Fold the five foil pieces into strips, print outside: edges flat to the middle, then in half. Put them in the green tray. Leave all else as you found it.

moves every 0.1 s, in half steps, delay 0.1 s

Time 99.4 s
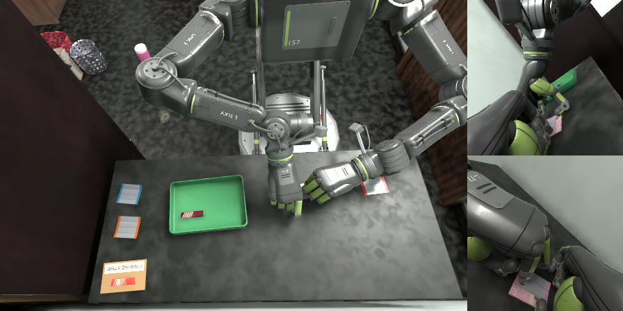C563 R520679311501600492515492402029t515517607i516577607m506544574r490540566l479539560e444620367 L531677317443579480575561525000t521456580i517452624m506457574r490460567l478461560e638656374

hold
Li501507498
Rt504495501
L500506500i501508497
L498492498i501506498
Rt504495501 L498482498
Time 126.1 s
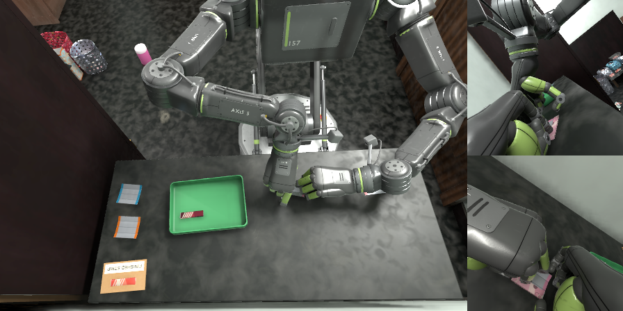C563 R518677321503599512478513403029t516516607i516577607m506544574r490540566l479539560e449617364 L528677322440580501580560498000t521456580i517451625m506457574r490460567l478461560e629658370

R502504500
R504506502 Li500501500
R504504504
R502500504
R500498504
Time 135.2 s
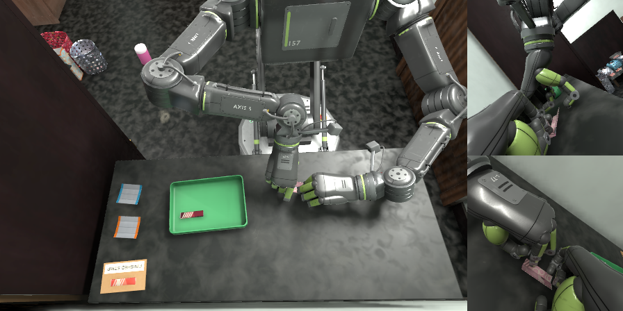C563 R519679323501600507482507402023t517521607i517573607m506544574r490540566l479539559e449618364 L529677317440580502580560498000t521456580i517452624m506457574r490460567l478461560e626658368

L498492502
R502510504i499501503 L500482500i500502499
Ri499502503 L504476500
L510476512i500499500
Ri499503504 L512484536500496500500
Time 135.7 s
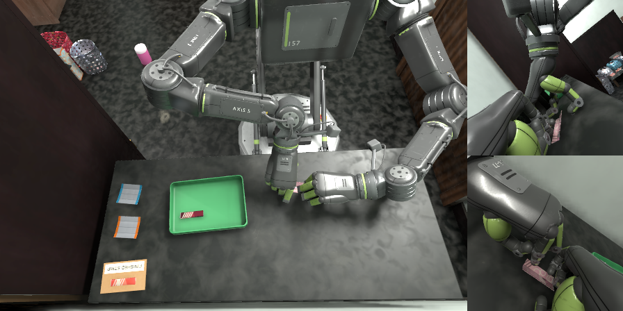C563 R519679322502600506482506402022t517521607i517571605m506544574r490540566l479539559e449618364 L529674317440580502580560498000t521456580i518455623m506457574r490460567l478461560e626656367

Ri499504504 L510494546i499496502
L506504540
Ri499505504 L502514526i500498501
L498524514500500500500
L496522502
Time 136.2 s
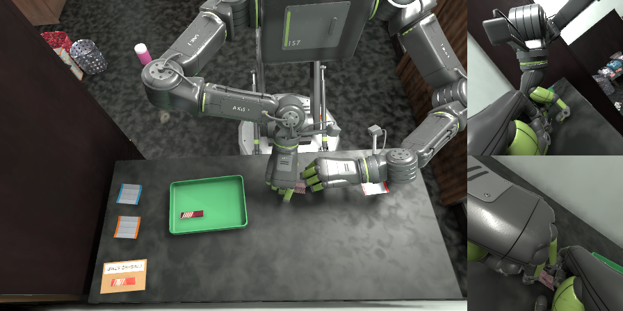C563 R519679322502600505482506402022t517521607i517572606m506544574r490540566l479539559e449618364 L531674326440580501580560500000t521456580i517452625m506457574r490460567l478461560e634657372

Ri498505505 L496512496
Ri498506505 L496500492e494494494
L498496488i499500500
L498494486
Ri498507504 L498492488
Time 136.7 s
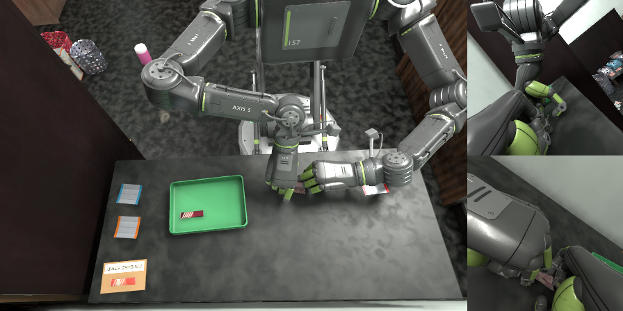C563 R519679322502600505482505402022t517521607i517572607m506544574r490540566l479539559e449618364 L530676325440580500580560500000t521456580i517452625m506457574r490460567l478461560e632658372

L498490490
L500488490
Ri498508504 L502488488
L502490486
L500494486
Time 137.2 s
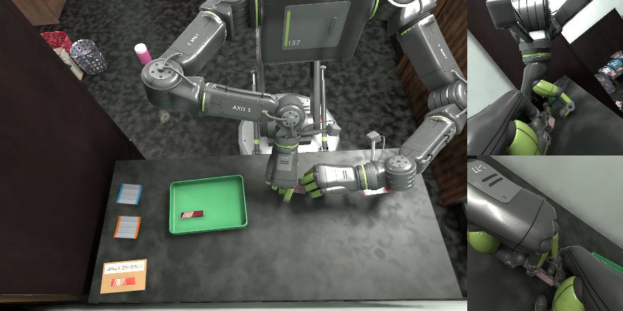C563 R519679323502600505482505402022t517521607i517572607m506544574r490540566l479539559e449618364 L530674321440580500580560500000t521456580i517452625m506457574r490460567l478461560e630657370

Ri498508504 L498498486
L496500490
Ri498509504 L496502494
R500510504 L498502496
R500506504 L500502498
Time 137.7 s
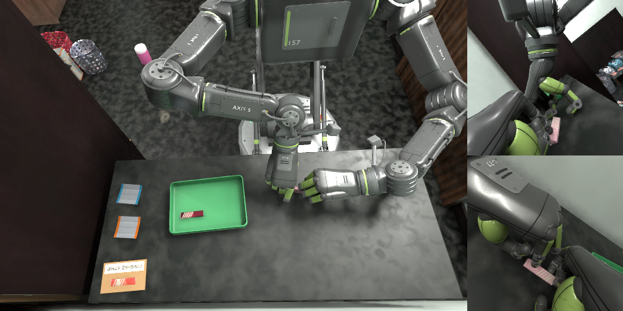C563 R519679323502600505482505402022t517521607i517572607m506544574r490540566l479539559e449618364 L529674318440580500580560500000t521456580i517452624m506457574r490460567l478461560e628657368

R498502502 L500502500
R498500500504500502500 L500504500
R498498498 L498504500
R498498496i499505502
R498496494i499504501 L498500502
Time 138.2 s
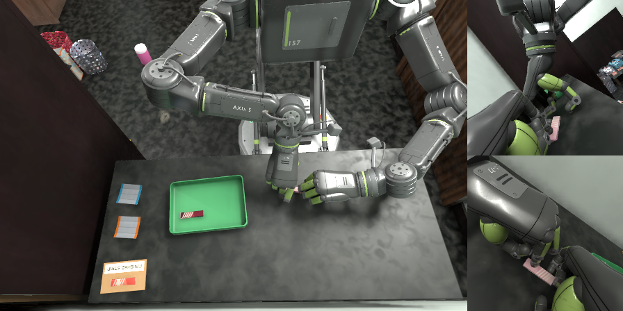C563 R519678323501600506482507402024t517521607i516576610m506544574r490540566l479539559e449617364 L529675318440580500580560500000t521456580i517452625m506457574r490460567l478461560e627657368

R498496490i500502501 L498502502
R498494488i499500500 L498504500
R498490492i500498500 L500504500
R498486498i501496498 L500502500
R500486504500500500500i501495497 L500502502
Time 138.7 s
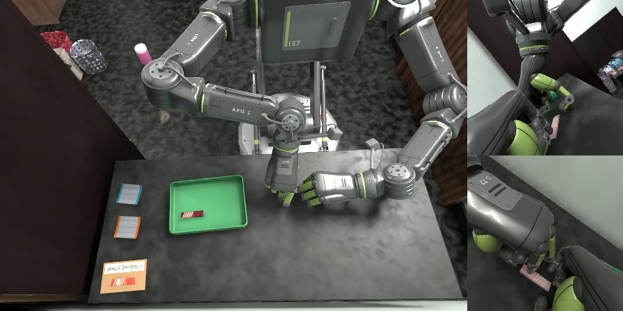C563 R519677320501600507482507402026t517521607i515578611m506544574r490540566l479539559e449617364 L529676317440580500580560500000t521456580i517452625m506457574r490460567l478461560e627658368

R502490510502500500500
R502498512
R502500510i500499500
hold
Li500501500
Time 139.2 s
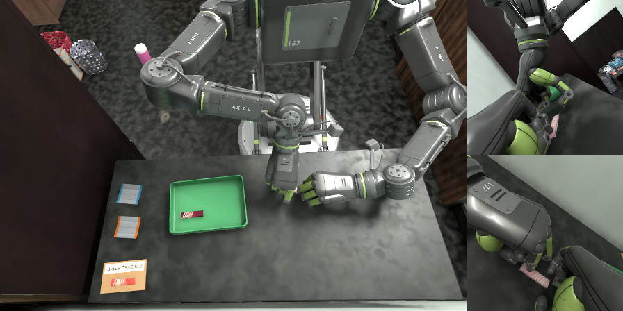C563 R519676322501600508482508402023t517521607i516573608m506544574r490540566l479539559e449616364 L529676317440580500580560500000t521456580i517452625m506457574r490460567l478461560e627658369

hold
hold
R500504512500498500500
R502508520500496500500
R502512516
R500514506
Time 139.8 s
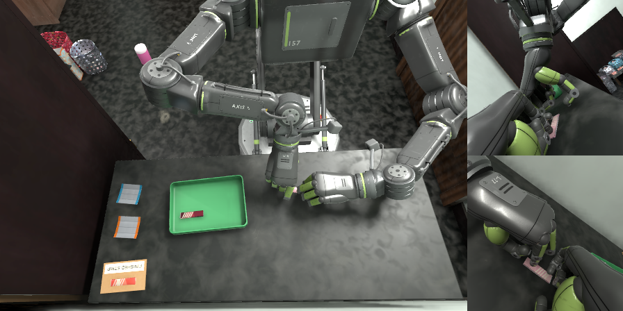C563 R519677324501600508484508402023t517521607i516573608m506544574r490540566l479539559e448617364 L529676317440580500580560500000t521456580i517452625m506457574r490460567l478461560e627658369

L500494500
L502488502
R500502502 L506488508500498500500i500502499
L508494514500496500500i500501500
L506506512i500499500
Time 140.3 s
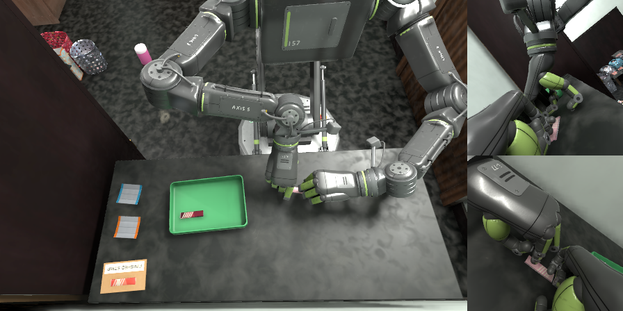C563 R519678324501600508484508402022t517521607i517572607m506544574r490540566l479539559e448618364 L529675318441580500580559501000t521456580i517453624m506457574r490460567l478461560e628657369

Ri500501501 L504514504
R500494502 L504518502
R500488500498498500500t500502500e500488502 L506522502e502506504
R504488490490498500500t500503499i500497499m500500499r500500499l500500499 L506530502i499497501
R504494478484500502500t500504499i500496499m500500497r500500497l500500498 L504536502500500498500i500504499
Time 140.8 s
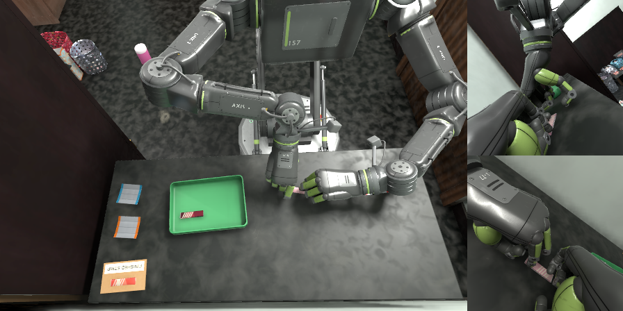C563 R519677324501600506485506401022t517522607i517573608m506544574r490540566l479539559e448617364 L531677319439580499580561501000t521456580i517448625m506457574r490460567l478461560e630659370

R502500474t501504500i501495500m500500501r499500500l500500501 L502544502
R498504476496500500500t500501500i500499500m500500501l500500501 L502546502i502513497
R496506486t500502499i500497499m500500499r500501499l500501499 L502546502i503517496
R496508492t500502500i500497500m500500501r500500501l501500500 L502546504i503519495
R498506496t500503501m500500501 L500546504i503521495
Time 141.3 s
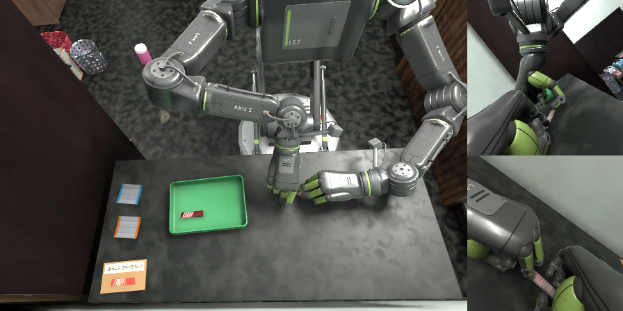C563 R519677319500600500485500401015t517526606i517568607m506544573r490540564l478539558e449618364 L532679319437578498578563501000t521456580i515436628m506457574r490460567l478461560e630661372

R500504498t500500501i500499500m500500501l500500501 Li504525493
Rt501503499i501497499m500500497r500501498l500501498 Li505528492
Rt500499500i500499500m499500500r500501500l500501500 Li505529491
Rt500502499i500497499m500500499r500500499l500500499 Li504531490
Rt500500501i500500501m500500502r500500501l500499501 Li501532489
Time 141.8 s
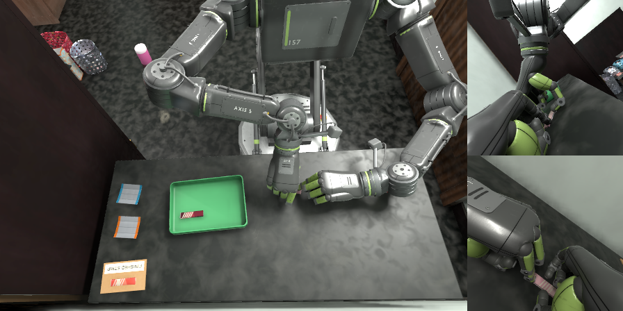C563 R519678319500600500485500401011t517528606i518565607m506543573r490541565l479540559e449618364 L532679319437578498578563501000t521456580i520436629m506457574r490460567l478461560e630661372

Rt500503499i500497499m500500499r500500499l500500499 Li502534488
Rt500500501i500501501m500500501r500500501l501500501 Li504535487
R500502496t500499500m500500501 L502546498
R500504494 Li506532488
Li506532488
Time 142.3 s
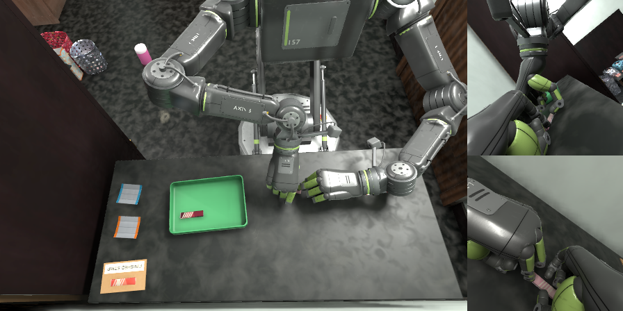C563 R519678319500600499484500401010t517529606i518565608m506543574r490540566l479539559e449618364 L531678320437578499578563500000t521456580i515439628m506457574r490460567l478461560e630661372

hold
R500502496 Li506533488
hold
L502544496
R502506496 L494532496i506531487
R502508496 L488520496i506531487
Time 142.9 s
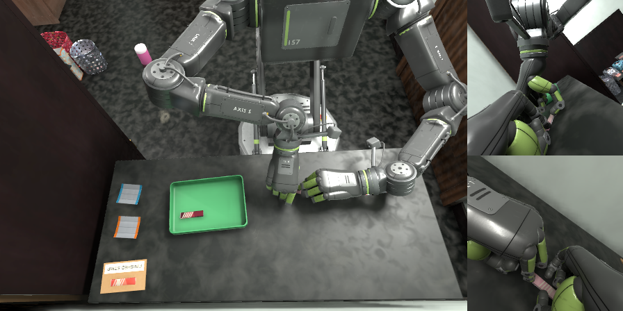C563 R519678318500600500485500401011t517529606i518565608m506543574r490540566l479539559e450618364 L531678320437578499578563500000t521456580i516443627m506457574r490460567l478461560e629661371

R500510496 L486510496
R500510498 L490506496i506527487
L498510498
Rt500504500i500496501 L500514500
Li504514492
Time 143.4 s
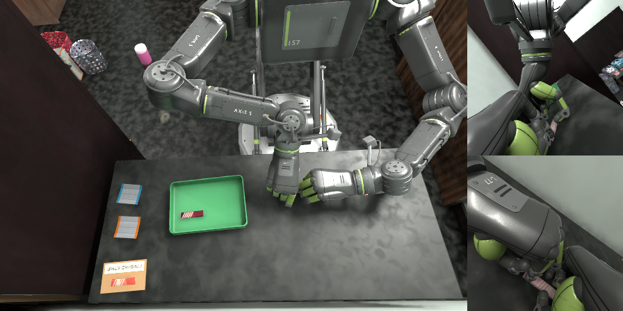C563 R519680318500600499485499401010t517529606i518564607m506543574r490540566l479539559e450619363 L528676319439580499580561501000t521457581i519460621m506457574r490460567l478461560e628659369

Rt500503501 Li503513493
Rt500498501i500496501 Li503512494
Ri500496501 Li503510494
Ri500496501 Li502510495
Ri500496500 Li502509495
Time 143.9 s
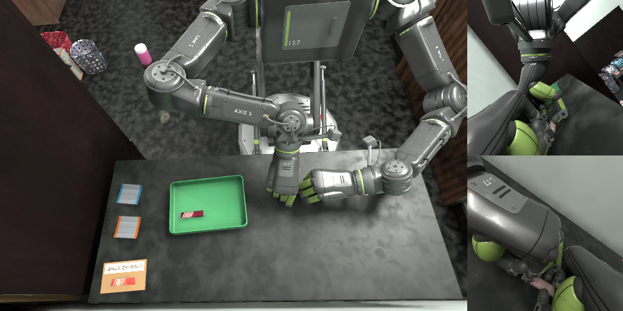C563 R519679317500600499484499401006t517531606i518560607m506543574r490540566l479539559e450619363 L528676319440580499580560501000t521458581i519460621m506457574r490460567l478461560e628658369

Ri500496500 Li502508496
Ri500496501 Li502507496
Rt501501500i500499500 Li501506497
Rt501503499i501498499m500500498r500500498l500500498 Li501505498
Rt501504498i501497498m500500497r500500497 Li501504498
Rt500504499m500500497l501500497 Li500503498
Rm500500497r500500497 Li500503499
Rt500502499i500495499m500500497r500500497l501500498 Li500502499
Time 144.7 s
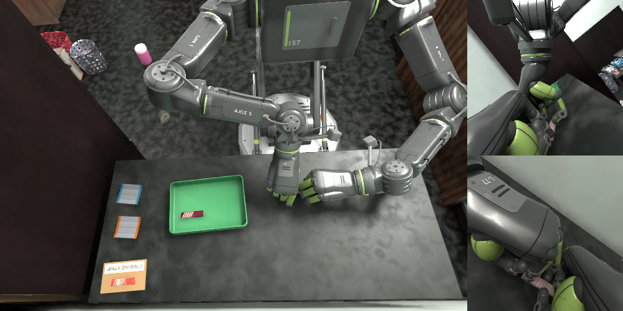C563 R519679317500600499484499401004t518532606i519559607m506543571r490540563l479539557e450619363 L528676319440580499580560501000t521458581i518459622m506457574r490460567l478461560e628658369

Rm500500497l500500498
Rm500500497r500500497l500500498 Li500503499
Li500502499
Rm500500497r500501497l500501498
Li500502499
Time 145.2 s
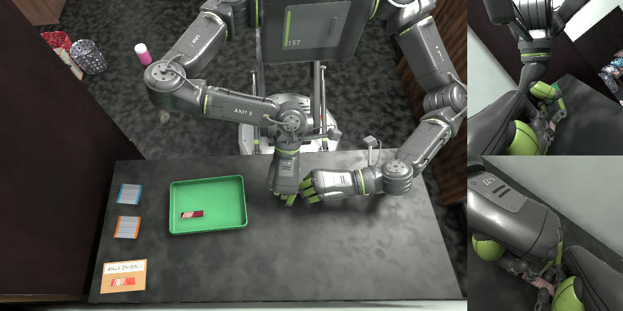C563 R520679317500600499485499401004t517533606i518559607m506544567r490540559l479539554e450619363 L528676319440580499580560501000t521457581i518458622m506457574r490460567l478461560e628658369

Ri501495499m500501498 L496508500i500501500
Rt500500499i500496499m500501500r499502500l500501500 L496496500
R500506502r500501501 L504486500i499500500
R500502504i500497500m500500502l500500501 L522478496i499498501e518484500
R500492504m500500503r500500502 L542472494i499496501e528480504
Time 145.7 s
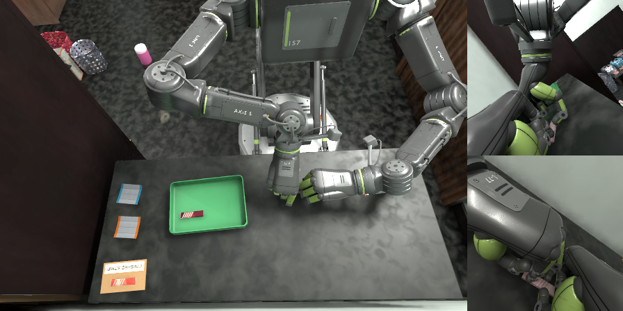C563 R519679317501600499485499401005t517532606i518558607m506544565r490542558l478541553e450619363 L528675319440580500580560501000t521457580i518458622m506457574r490460567l478461560e628658369

R498480504l501499502 L558468494
R492468502t500500499m500500502r500499502 L560468494
R476458498 L552480500500498500500i499496502
R454456494498496500500m500499502l500500501e458474528 L546492504500496500500
R428462492498492500500r500500501 L552496506500492500500i500498501
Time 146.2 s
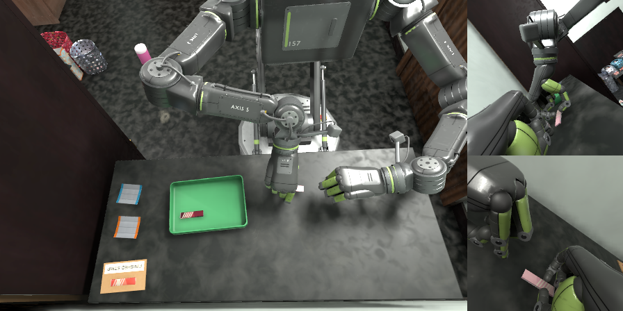C563 R517674317500600500485500401005t518531606i518558608m506544568r490541561l479540555e447616365 L542668317440580499580560502000t521457580i518455624m506457574r490460567l478461560e636654372

R410474488500490500500t500500501 L560496506500492500500i500499500
R402486486500490500500 L564498508500492500500e544494532
R402496486498490500500t500501500 L564498506500492500500e542492532
R402498486498490500500i501497499 L564500506500492500500i500502500e538494534
R400498486498490500500t500502499 L564500506500492500500
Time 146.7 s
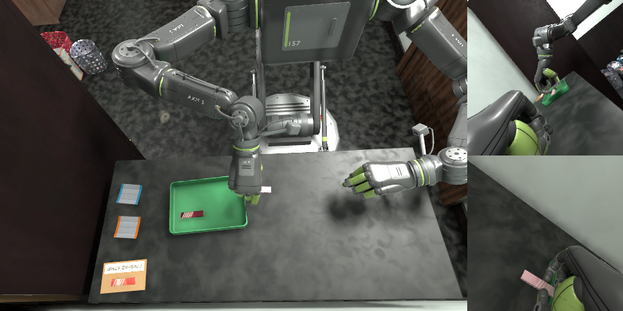C563 R494668314500600499493499400004t518531607i518557608m506543569r490541562l478540556e429615380 L558668318441580494580560508000t521456580i517452624m506457574r490460567l478461560e648653380

R398498486498490500500 L566500506500492500500
R400498486498490502500 L564498508500492500500i500499501
R402496486498490502500e470506550 L564498508500492500500
R402502486498490500500e474502548 L566498506500492500500
R404510488498490500500e478510542 L566498506500492500500
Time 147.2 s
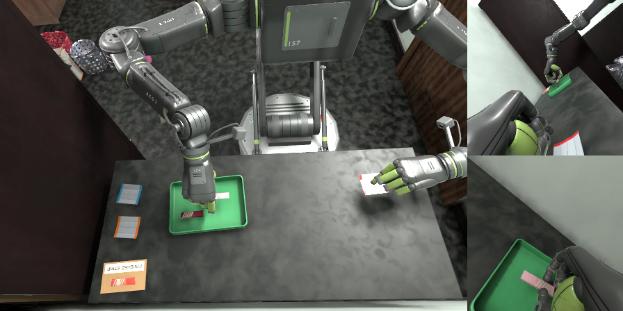C563 R466668310500600498503498400004t518532607i519557608m506543569r490541562l478540556e417618395 L576668319441580489579560514000t521456580i518453624m506457574r490460567l478461560e657652390

R424524490498492500500 L566500506500492500500
R462538496 L564498506500492500500
R490542500 L558502506500494500500
R502530502 L546502504500494500500e516486520
R502520502 L530504504
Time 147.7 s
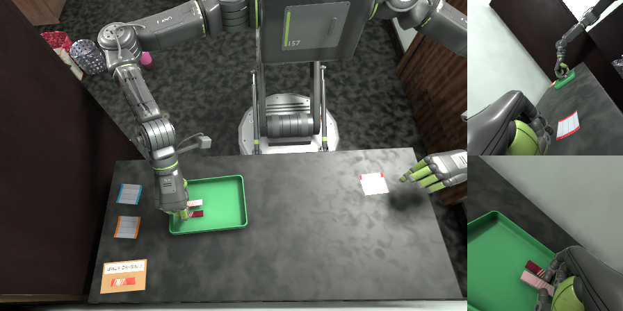C563 R451676308500600497508497400004t518532607i519557608m506543569r490541562l478540556e414621402 L593668320442580485578560520000t521456580i518454624m506457574r490460567l478461560e663649399

R502510502
R500506502t500501499i500499499 L502498502
Rt500501500i500499500
Rt500498500i500502500
Rt500495500i500504500
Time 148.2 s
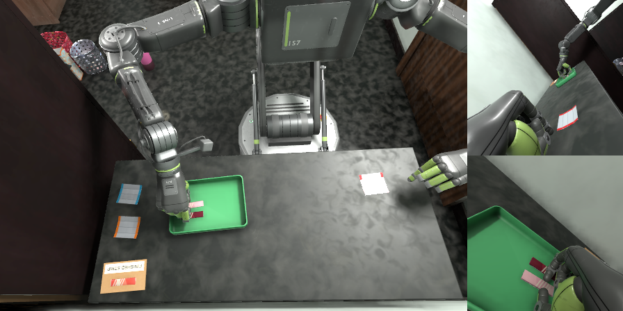C563 R451678308500600497508497400004t518532607i519558608m506543569r490541562l478540556e414622402 L597669321442580484577560521000t521456580i518454624m506457574r490460567l478461560e665648401

Rt500493501i499509500m500500501r500500501l500500501
Ri498509501m500500503r500500502l500500502
Rt499495501i498507501m500500503r500499503
Ri498504500m500500503r500499503l500500502
Rt500500501i499500500l501499502
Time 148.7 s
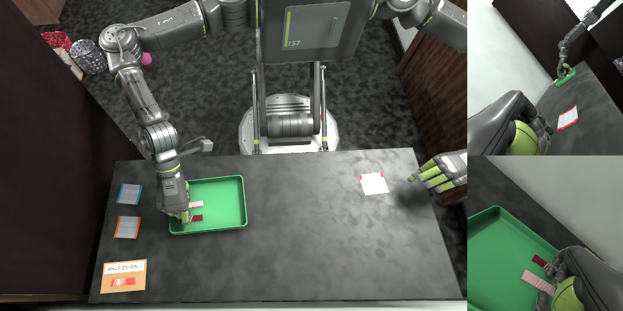C563 R451679308500600497508497400013t517527606i517567608m506543572r490541564l478540557e414622401 L597669320442580484578560521000t521456580i518454624m506457574r490460567l478461560e665648401

Rt500501500i500498499
Rm500500499r500500499l501500499
Rm500500498r500501498
Ri500499500m500500498l500500498
Ri500499500m500500498r500500498l500500499
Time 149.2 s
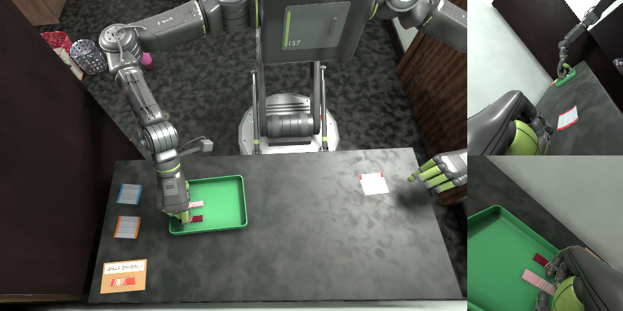C563 R451679308500600497508497400013t517527606i517566607m506543572r490540564l479540558e414622401 L597669320442580484578560521000t521456580i518454624m506457574r490460567l478461560e665648401

Rt500501500i500499500l500500499
Ri500499500 L498500502
hold
Ri500499500
hold
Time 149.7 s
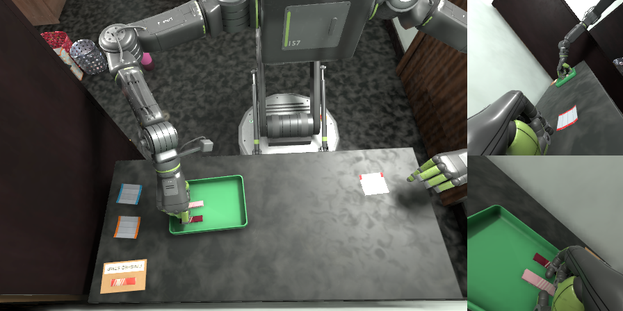C563 R451679308500600497508497400011t517528605i518564607m506543571r490540563l479540557e414622401 L596669321442580484578560521000t521456580i518454624m506457574r490460567l478461560e665648401

hold
R500492502t500501501
R500478502
R500458500i500501501m500500504r500500502l500500502
R504446502t500494501i499507501
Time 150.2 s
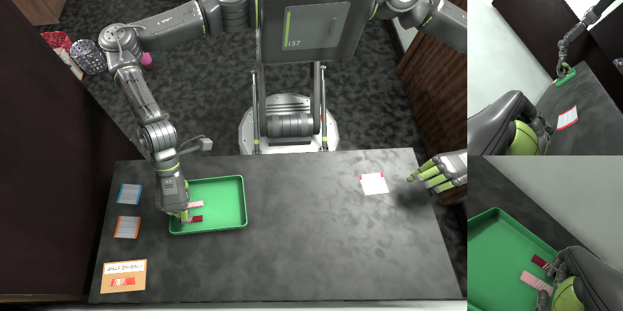C563 R451675308500600497508497400010t517529606i518564607m506543571r490540563l479540557e414621402 L596669320443580484578560521000t521456580i518454624m506457574r490460567l478461560e665648401

R524452504t500491502i499509500m500500502 L500500502
R548466508502498500500m500501501r500500502l500500501 L498502502
R574480510t500497500e516482470 L498504500
R592488512l500499501 L498506500
R600494514 L498508502
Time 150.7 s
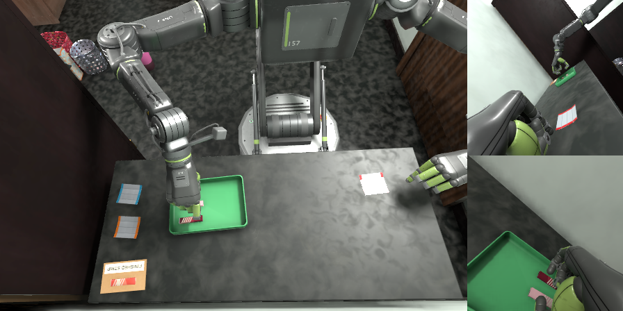C563 R463667309500600498509498400023t517521607i517573607m506544574r491540566l479540559e416619398 L596670320443580484578560521000t521456580i518454624m506457574r490460567l478461560e665648401

R602496516t500500499 L496508502
R600498514 L496506502
R598500514502500500500e542484444 L496506502
R600500514e548482442 L498504502
R600498514e554486442 L498502502
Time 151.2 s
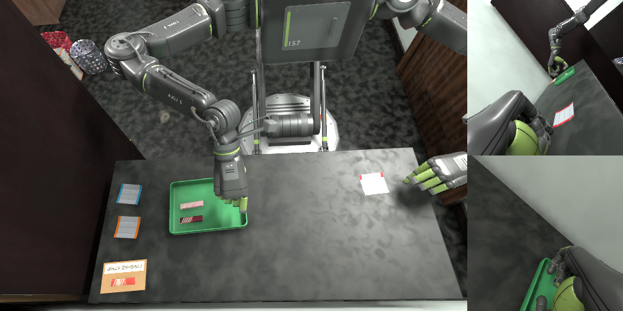C563 R491667312500600499509499400023t517521606i517573607m506544575r491540566l478539560e425616385 L595673320442580484578560521000t521456580i518454624m506457574r490460567l478461560e664649400

R600498514e560490442
R598496514e566488444
R598498514502500500500
R598500514
R600498514
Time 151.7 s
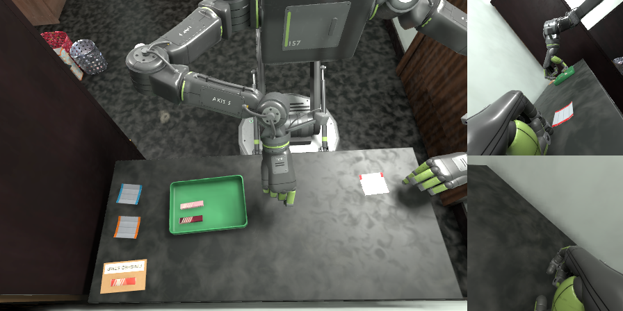C563 R518667315500600499509499400023t517521606i517573607m506544575r491540566l478539560e441612369 L595673320442580484578560521000t521456580i518454624m506457574r490460567l478461560e664650400

R598498512
R598498514e586492464
R598498514e590490470
R596498512500498500500e590494476
R596500512
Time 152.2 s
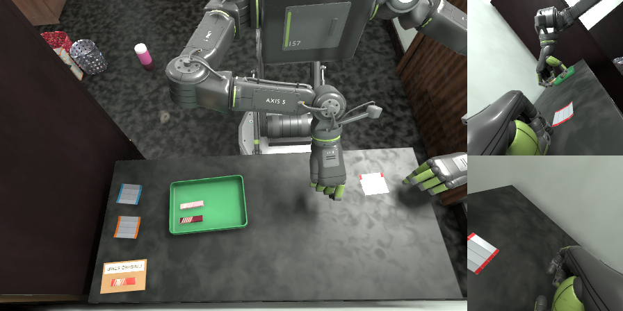C563 R546667318500600499509499400023t517521606i517573607m506544575r491540566l478539560e465611358 L595673320442580484577560521000t521456580i518454624m506457574r490460567l478461560e664650401

R596502514
R594508514
R574514510500500498500
R550516508e552506500
R524510506e532504500
